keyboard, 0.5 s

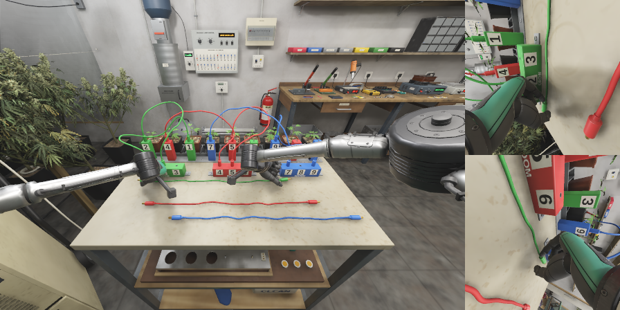R 176 430 433, 71 69 -14, 0 20 98, 11, tips 15 28 125, 15 65 126, 7 43 74, -10 41 66, -21 39 60. L -329 431 430, -72 69 8, -29 -20 -94, 12, tips 15 -28 124, 15 -65 125, 7 -44 74, -10 -40 66, -22 -39 60. Base. Head 0 28. Camera 450, 0 58 81, 100 0 0

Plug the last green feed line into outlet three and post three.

R> r1 s19 index 0 1 0 L> f1 s19
